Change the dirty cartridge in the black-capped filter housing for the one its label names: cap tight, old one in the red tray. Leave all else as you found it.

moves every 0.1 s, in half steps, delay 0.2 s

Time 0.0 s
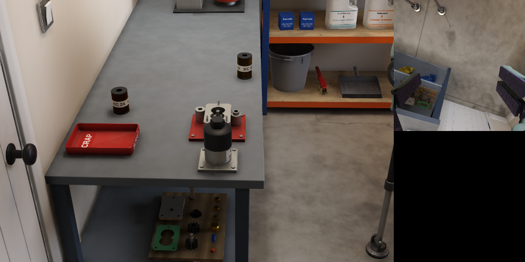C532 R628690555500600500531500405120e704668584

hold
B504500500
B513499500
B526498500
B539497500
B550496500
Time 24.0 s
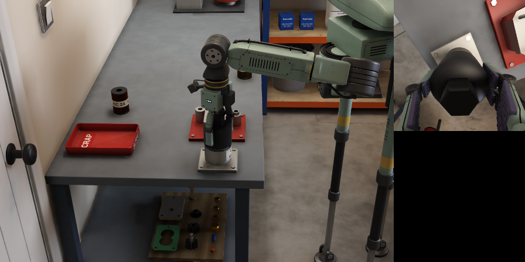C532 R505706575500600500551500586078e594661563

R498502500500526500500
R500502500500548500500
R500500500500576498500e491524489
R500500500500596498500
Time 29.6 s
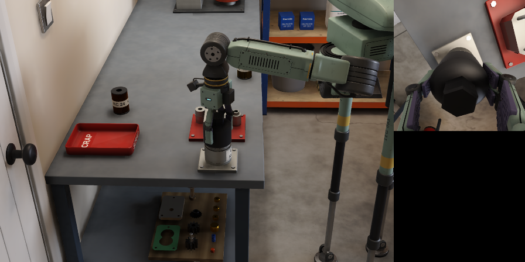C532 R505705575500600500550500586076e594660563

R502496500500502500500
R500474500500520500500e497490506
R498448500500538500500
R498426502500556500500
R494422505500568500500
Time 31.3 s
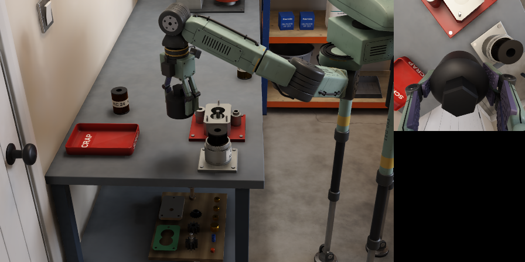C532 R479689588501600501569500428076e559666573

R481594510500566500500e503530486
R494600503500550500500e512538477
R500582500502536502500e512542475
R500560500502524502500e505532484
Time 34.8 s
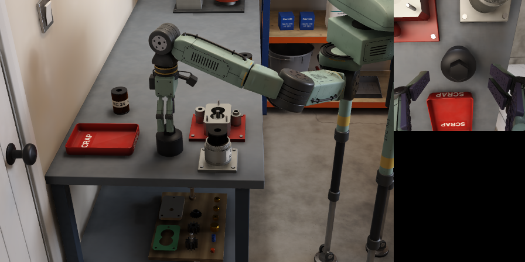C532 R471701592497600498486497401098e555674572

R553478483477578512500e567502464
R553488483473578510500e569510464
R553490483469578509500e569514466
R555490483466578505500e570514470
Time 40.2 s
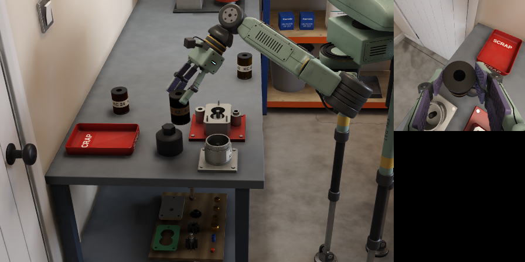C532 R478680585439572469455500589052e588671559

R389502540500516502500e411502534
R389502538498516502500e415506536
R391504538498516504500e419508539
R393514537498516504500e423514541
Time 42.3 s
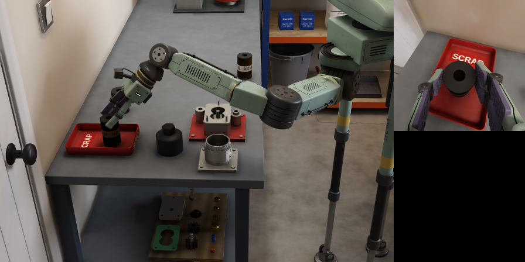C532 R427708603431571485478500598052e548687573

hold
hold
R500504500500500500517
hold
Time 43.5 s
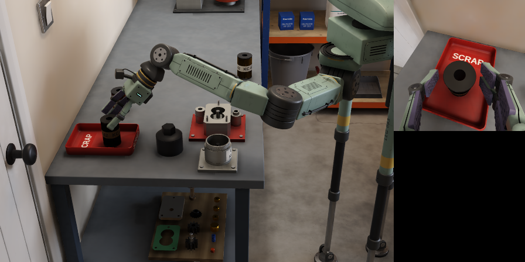C532 R428707603431571484478500598074e548686572

R574440548497518490500e531458491
R588468565497526486500e533474487
R597490574496534482500e531486485
R597500578496536482500e527494486
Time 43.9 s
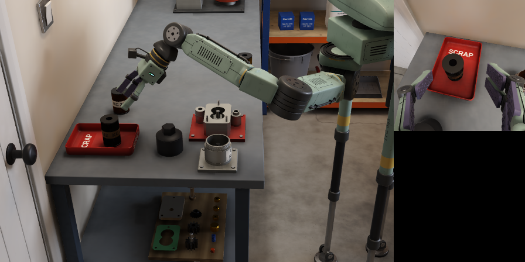C532 R438695609432573488485502599090e553679571

R597500580497538484500e523500486
R597502578499538486500e519504488
R597502580501538486500e515508489
R597502580501538488500e511508491
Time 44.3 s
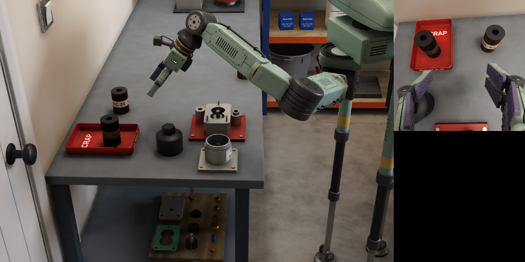C532 R462694627440580504515506599090e560677567

R595502578501538492500e505512494
R597500578501540492500e501516494
R597500578503540494500e498518496
R597500580506540495500e492518501
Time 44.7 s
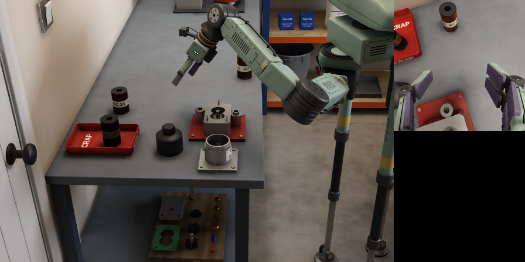C532 R483694644449584520542504591090e563678565

R597500580506540495500e488518501
R597500580506540497500e482520504
R597500580508540499500e479518508
R597500580508540501500e473520510
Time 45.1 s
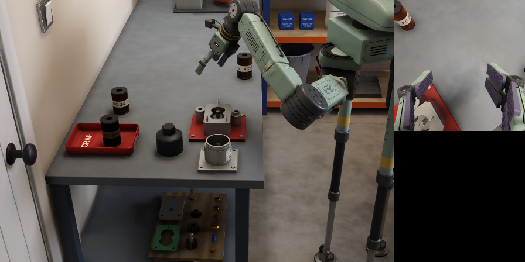C532 R503694660459584535566500575090e562682565

R595500578508538503500e469520511
R597500580510540505500e463520517
R593502574510536505500e464512521
R586506571510532505500e462510523
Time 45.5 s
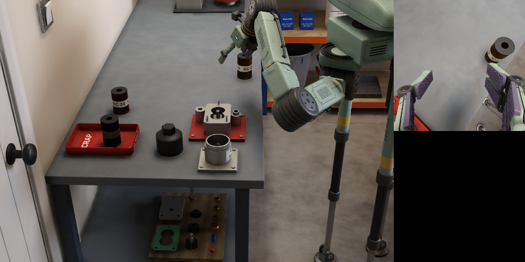C532 R524694677469581550584499554090e557685567

R571512560510526505500e470508521
R554520543508518503500e479508516
R532518523504510500500e489506507
R513510511e492506503
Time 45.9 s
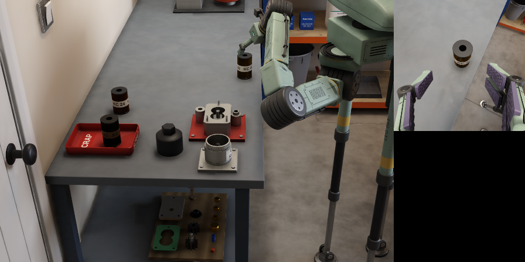C532 R541696691477576560594501535090e550686571

R502502504
R500500500
hold
R493502509
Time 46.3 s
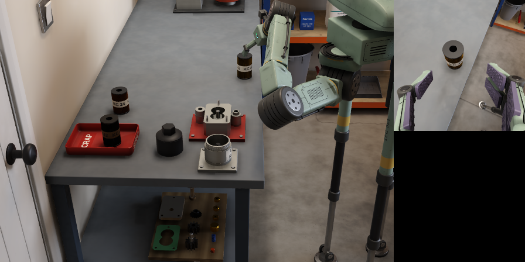C532 R544697693479576562595500532090e548687572

R480504526
R468510545500500500489e470478529
R459518564e460472544
R461530564500500502485e460480544
R474544550e469494533
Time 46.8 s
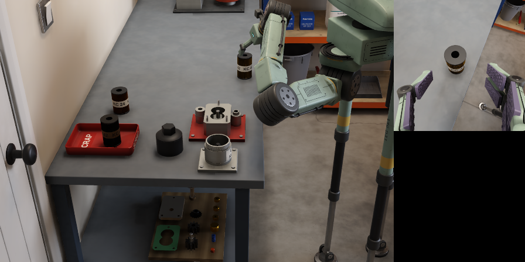C532 R541698697479576562595500532090e544685576

R487546533e479504518
R494538519e489508509
R497524508e496504502
R500510504
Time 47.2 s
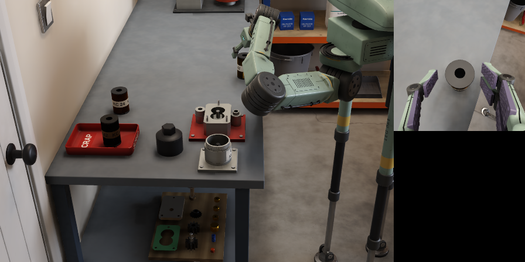C532 R534707709479576562595500532074e537682584

hold
hold
R500500500500500500474
hold
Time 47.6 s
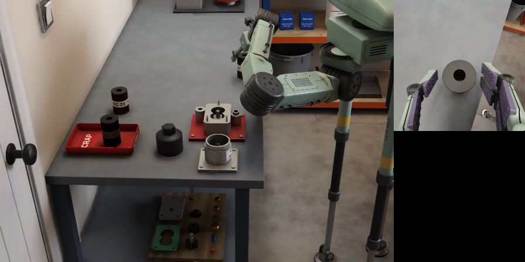C532 R534710711479576562595500532074e536682585

hold
hold
hold
hold
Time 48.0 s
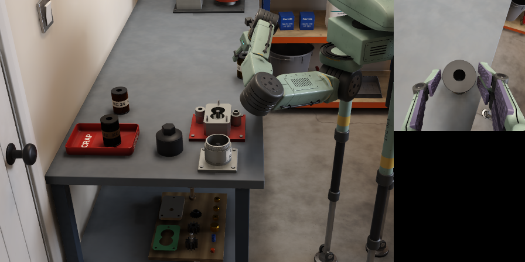C532 R534710711479576562595500532059e536682585

hold
R500500500500500500495
hold
hold
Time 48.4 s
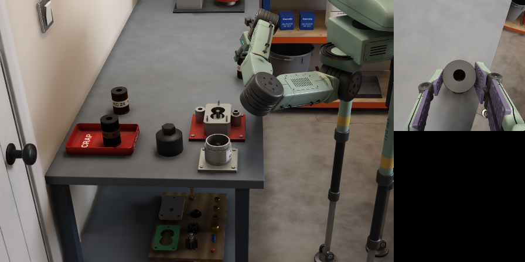C532 R534710711479576562595500532051e536682585

hold
hold
R500474500
R500444498
R500416498e503466512
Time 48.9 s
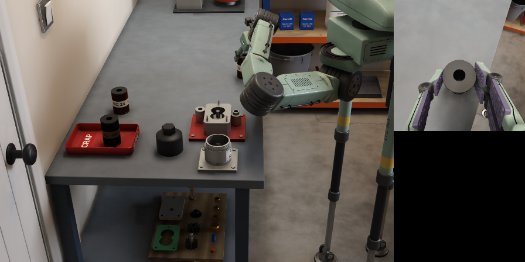C532 R534710711479576562595500532051e536682585

R497398494500498498500e507454511
R493396468495488494500e520452498
R486412437491476489500e536456481
R482450407489466485500e553472461
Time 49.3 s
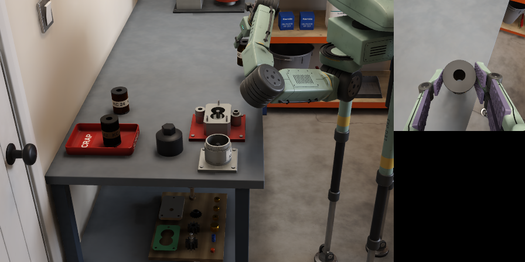C532 R534697710479576562595500532051e537676587

R476480388487458485500e564486446
R474496380485454485500e569492444
R473500378485452485500e574492447
R475502378485452489500e576494451
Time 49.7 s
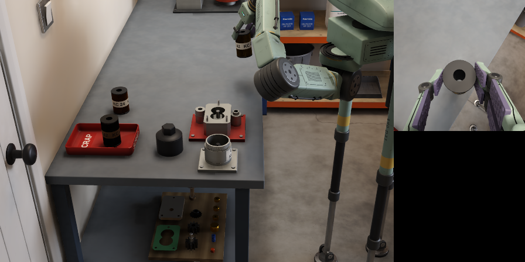C532 R530681692473582550584495554051e547670579

R475502378487450491500e578494455
R475502378488450495500e581494461
R473502376488450497500e579496467
R473502376490448499500e578498471
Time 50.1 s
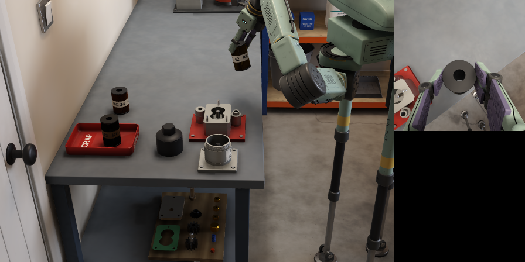C532 R525681666466589531560494580051e563669569

R475502376490448501500e576498475
R475502378490448505500e575500479
R475500374493448507500e573504484
R475500376493450511500e569506486
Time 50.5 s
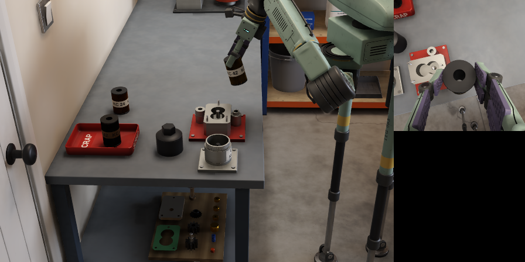C532 R519681640459591511527500596051e580669562

R475500378493450513500e563506488
R475500378493450515500e557508491
R475500378495452516500e554510493
R475500378496454520500e552514494
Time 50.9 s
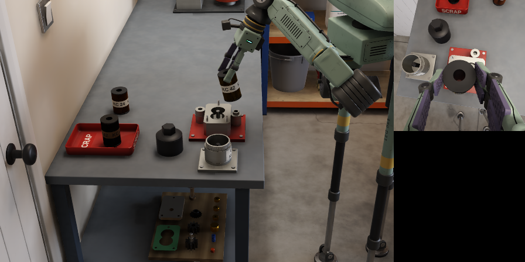C532 R515680616454588493495505600051e595670559

R477502379496454522500e546518494
R481516391496460520500e540524493
R482530413498468518500e531530491
R490540449497482512500e525530492
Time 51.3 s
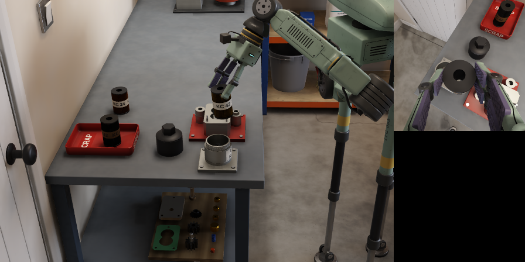C532 R509680587448581472456503590051e605673557

R496542482498494504500
R499530494
hold
R500502500
